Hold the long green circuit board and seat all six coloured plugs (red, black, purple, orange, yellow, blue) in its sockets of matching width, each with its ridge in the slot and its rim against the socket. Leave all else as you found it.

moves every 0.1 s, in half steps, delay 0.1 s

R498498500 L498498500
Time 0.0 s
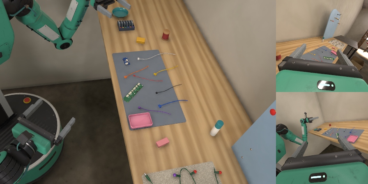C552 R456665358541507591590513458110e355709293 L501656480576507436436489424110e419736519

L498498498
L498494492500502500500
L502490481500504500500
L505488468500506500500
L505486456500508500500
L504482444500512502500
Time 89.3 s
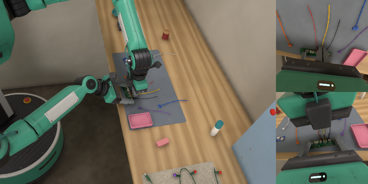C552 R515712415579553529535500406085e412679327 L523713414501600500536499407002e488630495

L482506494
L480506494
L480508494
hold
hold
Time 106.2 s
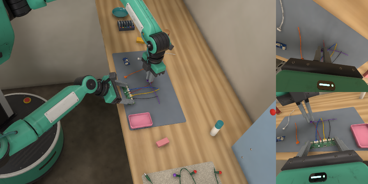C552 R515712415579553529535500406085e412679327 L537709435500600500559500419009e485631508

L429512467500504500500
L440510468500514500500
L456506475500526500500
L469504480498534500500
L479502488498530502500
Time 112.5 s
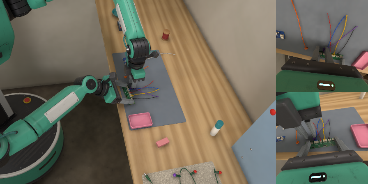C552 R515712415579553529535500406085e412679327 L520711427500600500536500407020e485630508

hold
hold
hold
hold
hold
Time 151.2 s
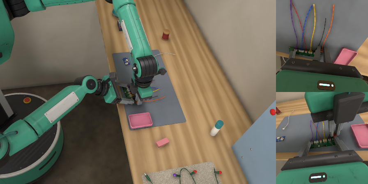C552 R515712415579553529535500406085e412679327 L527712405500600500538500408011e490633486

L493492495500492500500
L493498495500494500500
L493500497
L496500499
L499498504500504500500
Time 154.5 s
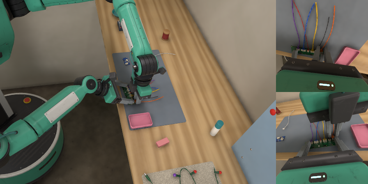C552 R515712415579553529535500406085e412679327 L526712406498600499536500407015e490633488

L504492501501500496500
L509492504502500498500
L507496503
L502498500
hold
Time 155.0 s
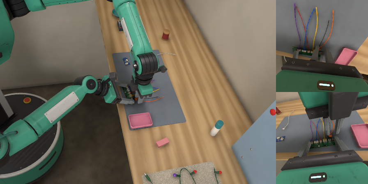C552 R515712415579553529535500406085e412679327 L527711407499600500536500407022e490632488

hold
hold
hold
L498498502503494493495
L497496505506486489500
L497496507509480486500
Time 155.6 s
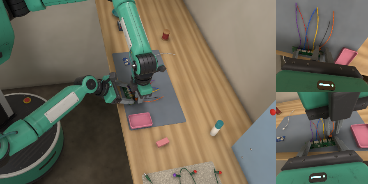C552 R515712415579553529535500406085e412679327 L527711407504600502540500408017e490631488

L495498507511476483500
L495498507511476483500e497478484
L495498507509478484500
L497500505508484488500
L497504505505490493500
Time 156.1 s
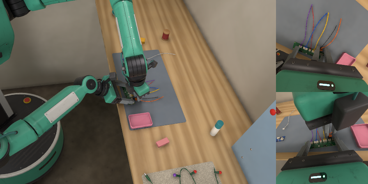C552 R515712415579553529535500406085e412679327 L526711409517598512558500419017e489626485

L498506502
L500510500502498500500
hold
hold
hold
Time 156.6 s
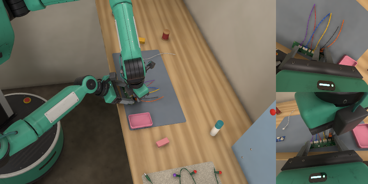C552 R515712415579553529535500406085e412679327 L527712409518597514560500420017e489627484

L498498500500500500494
hold
L498500500500500500496
hold
hold
hold
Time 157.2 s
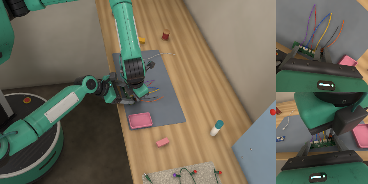C552 R515712415579553529535500406085e412679327 L526712410518597514560500420011e489627484

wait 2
L499498496495508505500
L501496494490516512500
L500496492487522517500
L497498486488526519500
L498500484489526517500
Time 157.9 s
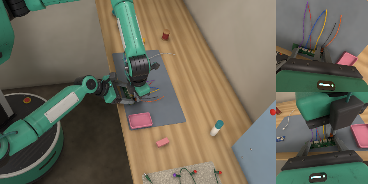C552 R515712415579553529535500406085e412679327 L526712408507600504547500411011e490630488

L499502486491526514500
L501500487496530509500
L501500487499534504500
L499500488500534500500
L500500490500532498500e502500483
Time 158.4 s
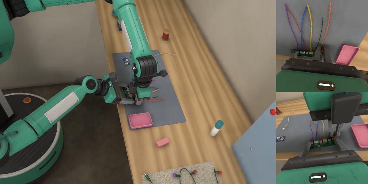C552 R515712415579553529535500406085e412679327 L527713404500600500522500402011e490633487

L501498494500524500500
L499498496500514500500
L496500501500496500500
L495498505500480500500
L498498509500472500500
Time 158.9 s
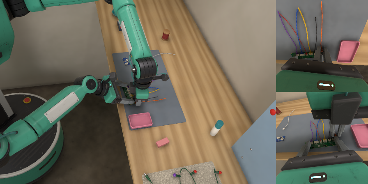C552 R515712415579553529535500406085e412679327 L527713404500600500514500401011e490633486

L498498509500470500500
L495498507500478500500
L497498503500488500500
hold
hold
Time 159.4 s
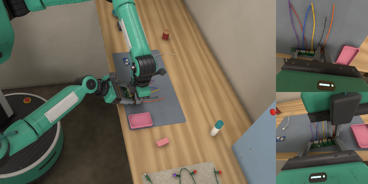C552 R515712415579553529535500406085e412679327 L526712405500600500530500405011e490633487

L498500500
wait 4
L498498500500504500490
L496498501500508500500
L496500501500506500500
hold
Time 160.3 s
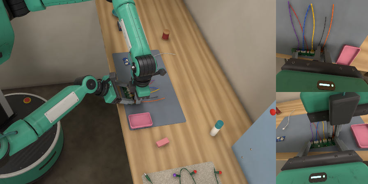C552 R515712415579553529535500406085e412679327 L526713406500600500527500404011e490633488

hold
L498500498502500500510
L498500498502500500509
L498500500500500500500
hold
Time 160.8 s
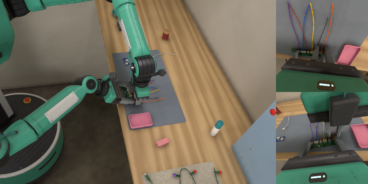C552 R515712415579553529535500406085e412679327 L526713406500600500526500404020e490633487

hold
hold
hold
L500498500
hold
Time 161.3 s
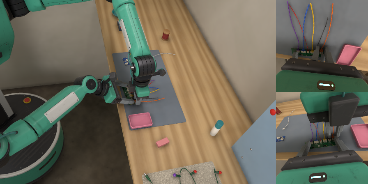C552 R515712415579553529535500406085e412679327 L526713406500600500526500404019e490633488

hold
hold
hold
hold
L500492500
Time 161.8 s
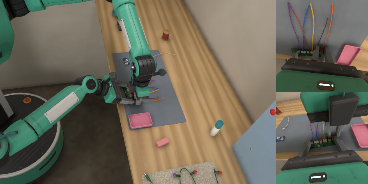C552 R515712415579553529535500406085e412679327 L526713406500600500526500404020e490633488

L502486502
L505488505500490500500
L507496505500480500500
L507500503500486500500
hold
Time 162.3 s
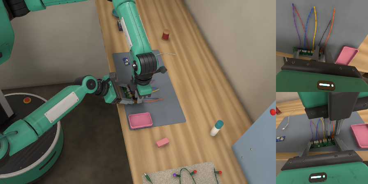C552 R515712415579553529535500406085e412679327 L527711407500600500535500406020e490632488

hold
hold
hold
L498498500
L498498500500500500486
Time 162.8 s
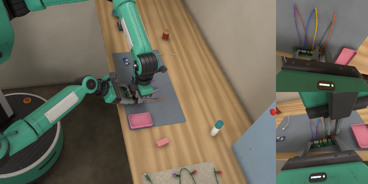C552 R515712415579553529535500406085e412679327 L528711407500600500535500406020e490632488

hold
hold
hold
hold
L498502498
L498508500
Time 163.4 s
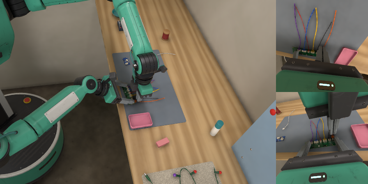C552 R515712415579553529535500406085e412679327 L527711407500600500535500406002e490632488

L498510500
L498508500
L498504498
L495502497
L493500497
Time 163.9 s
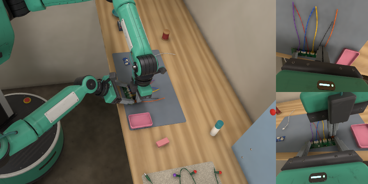C552 R515712415579553529535500406085e412679327 L527713407500600500535500406001e490633488

L493498495
L493496495
L493494495
L493496497
L491498496
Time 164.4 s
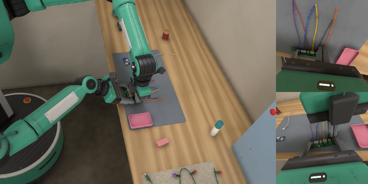C552 R515712415579553529535500406085e412679327 L526713406500600500535500406002e490633488

L489500496
L487502495
L485504495500500502500
L484506493
L484506493
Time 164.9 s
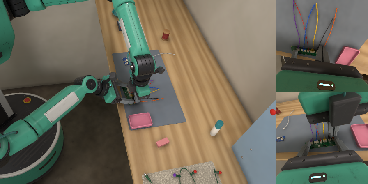C552 R515712415579553529535500406085e412679327 L526712406501600500536500407002e490632488

L484506493
L487506495
L487506495
L491504496
L498502498
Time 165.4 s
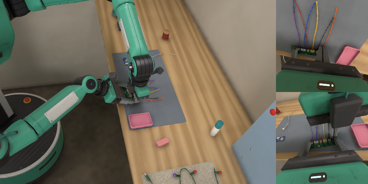C552 R515712415579553529534500406085e412679327 L525713406501600500536500407002e490632488

L504496501
L509490502498500502522
L509486504
L507486503
L502490502
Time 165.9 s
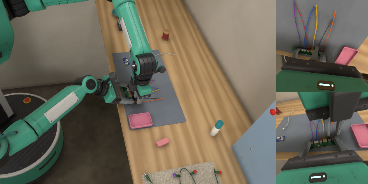C552 R515712415579553529535500406085e412679327 L527710406500600500535500406024e490632488

hold
L500498500
hold
L500498498500500500540
R497508497 L504486501500500500540
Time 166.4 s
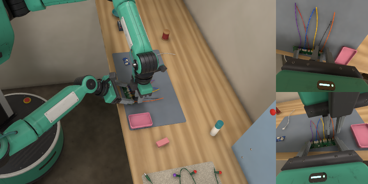C552 R515712415579553529535500406085e412679327 L527710407500600500535500406024e490632489

R497498497 L515468505500500500540e497484497
R491486496 L522450507500500498533
R482470494500500502515 L526436508
R469454490500500500500 L525438511502500500500
R458444485e490468465 L523446509
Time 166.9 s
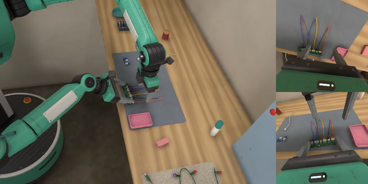C552 R512707414579555529534500406100e412676323 L533697409500600500536500407080e489627489

R455444483 L515466505
R460452486 L504484501
R474468492
R489486496
hold
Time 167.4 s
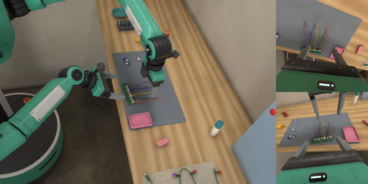C552 R504697410579555529534500406100e409670317 L535692410500600500536500407080e488625489

R498498500
hold
hold
hold
hold
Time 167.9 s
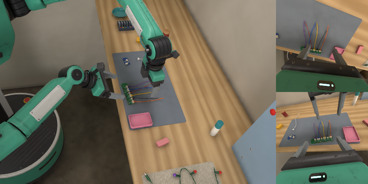C552 R504697410579555529534500406100e409670317 L536693410500600500536500407080e488625489

hold
hold
hold
hold
hold
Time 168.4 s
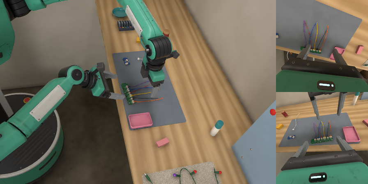C552 R504697410579555529534500406100e409670317 L536693410500600500536500407080e488625489

done
